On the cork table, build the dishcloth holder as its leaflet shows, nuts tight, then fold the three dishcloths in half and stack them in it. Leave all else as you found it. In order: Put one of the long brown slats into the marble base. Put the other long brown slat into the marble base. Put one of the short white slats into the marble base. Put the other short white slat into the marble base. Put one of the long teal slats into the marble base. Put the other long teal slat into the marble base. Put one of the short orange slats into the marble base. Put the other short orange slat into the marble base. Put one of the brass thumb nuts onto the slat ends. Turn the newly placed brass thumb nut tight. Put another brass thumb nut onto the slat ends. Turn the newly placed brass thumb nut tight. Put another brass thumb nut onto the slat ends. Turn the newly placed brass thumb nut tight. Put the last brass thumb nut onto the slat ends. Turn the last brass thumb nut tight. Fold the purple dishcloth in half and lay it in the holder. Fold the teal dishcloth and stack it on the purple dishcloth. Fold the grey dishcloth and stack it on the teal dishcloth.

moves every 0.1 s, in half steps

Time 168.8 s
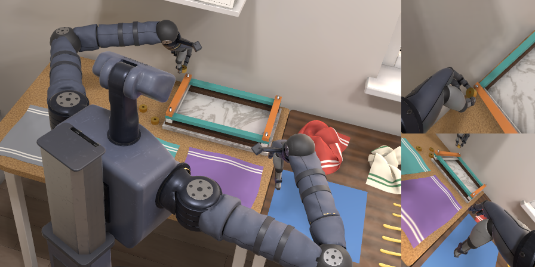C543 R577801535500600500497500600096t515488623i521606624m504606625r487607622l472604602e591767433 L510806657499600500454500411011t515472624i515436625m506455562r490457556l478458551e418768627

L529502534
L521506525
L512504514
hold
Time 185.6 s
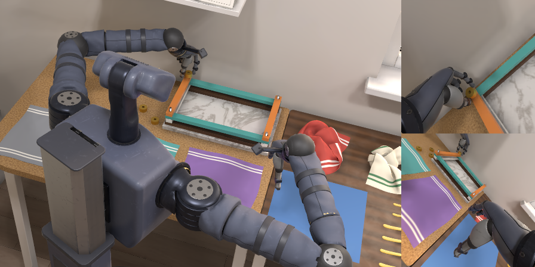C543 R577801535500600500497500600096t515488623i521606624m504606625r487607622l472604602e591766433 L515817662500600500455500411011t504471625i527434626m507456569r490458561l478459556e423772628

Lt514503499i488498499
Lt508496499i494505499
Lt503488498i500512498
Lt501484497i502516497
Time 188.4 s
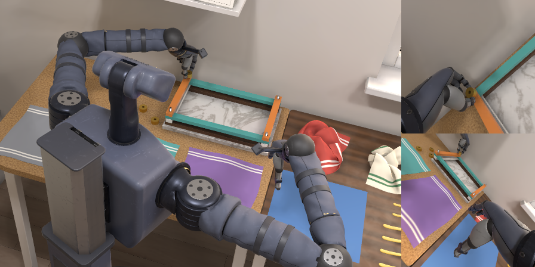C543 R577801535500600500497500600096t515488623i521606624m504606625r487607622l472604602e591766433 L515817662500600500455500411011t514472625i517435626m507456569r490458561l478459556e423772628

Li504516495
Lt497482497i504516496
Lt499482497i502517495
Lt500482497
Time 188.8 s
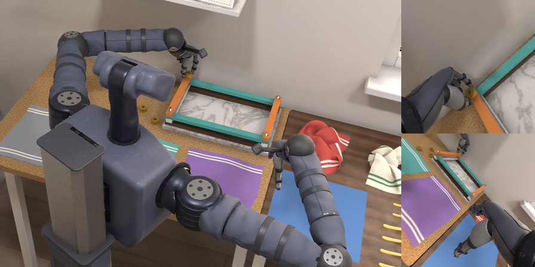C543 R577801535500600500497500600096t515488623i521606624m504606625r487607622l472604602e591766433 L515817662500600500455500411007t506469625i525438626m507456569r490458561l478459556e423772628

Lt496496500i503504500
Lt495499500i504502500
Lt495501500i505500500
Lt499503500i502498499
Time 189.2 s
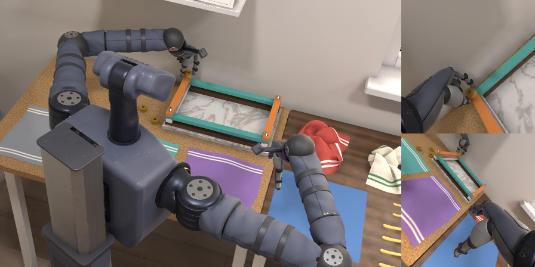C543 R577801535500600500497500600096t515488623i521606624m504606625r487607622l472604602e591766433 L515817662500600500455500411004t500467625i531440626m507456569r490458561l478459556e423772628

Lt506507500i495494500
Lt513508500i487492500
Lt516507500i484494500
Lt513502499i489499499
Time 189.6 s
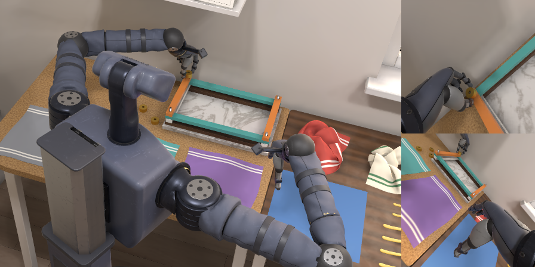C543 R577801535500600500497500600096t515488623i521606624m504606625r487607622l472604602e591766433 L515817662500600500455500411015t511474625i520432626m507456569r490458561l478459556e423772628

Lt507494499i496506499
Lt502487497i500513497
Lt500484497i501515497
Lt497486497i502514497
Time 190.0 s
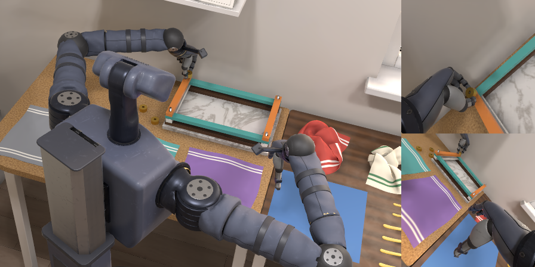C543 R577801535500600500497500600096t515488623i521606624m504606625r487607622l472604602e591766433 L515817662500600500455500411011t517472625i515435625m507456569r490458561l478459556e423772628

Lt497486497
Lt496486497i504514496
Lt496485496i505515495
Lt496484496i505515495
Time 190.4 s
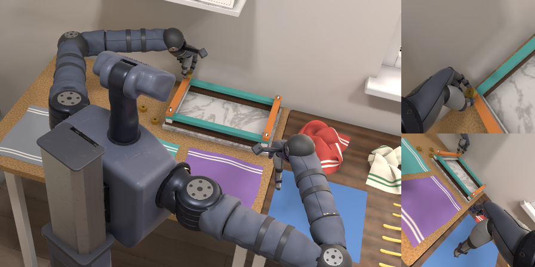C543 R577801535500600500497500600096t515488623i521606624m504606625r487607622l472604602e591766433 L515817662500600500455500411010t512471625i520436626m507456569r490458561l478459556e423772628

Lt497483496i504516495
Lt498482497
Lt500482498i501516496
Lt502482498i499516496
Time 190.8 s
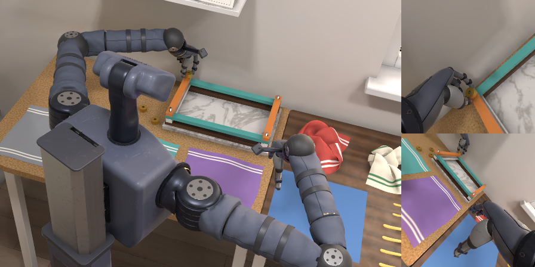C543 R577801535500600500497500600096t515488623i521606624m504606625r487607622l472604602e591766433 L515817662500600500455500411005t504467625i527439626m507456569r490458561l478459556e423772628

Lt496498500i504503500
Lt495501499i504499499
L500502500t496503499i502498499
Lt502506500i497495500
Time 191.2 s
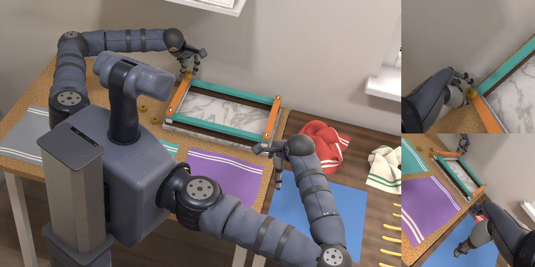C543 R577801535500600500497500600096t515488623i521606624m504606625r487607622l472604602e591766433 L515817662500600500455500411005t499468624i532439625m507456569r490458561l478459556e423772628

Lt510508500i490492500
Lt516507500i485493500
Lt515503500i487497500
Lt509497499i493503499
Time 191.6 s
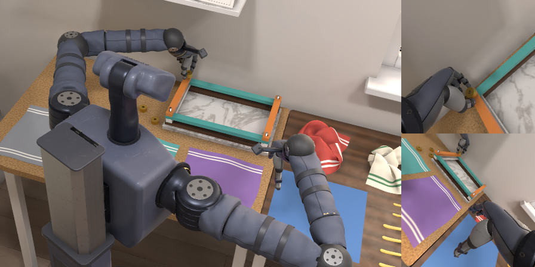C543 R577801535500600500497500600096t515488623i521606624m504606625r487607622l472604602e591766433 L515817662500600500455500411016t516475625i516432625m507456569r490458561l478459556e423772628

Lt504490498i499511498
Lt501485497i502515497
Lt497486497i502515497
Lt497486497
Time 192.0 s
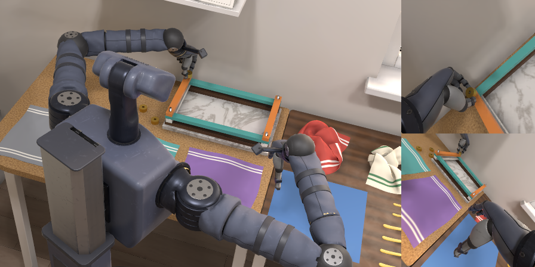C543 R577801535500600500497500600096t515488623i521606624m504606625r487607622l472604602e591766433 L515817662500600500455500411011t516472625i516435626m507456569r490458561l478459556e423772628

Lt497486497i503514496
Lt497485497i504515496
Lt496484496i504515495
Lt496483496i504516495
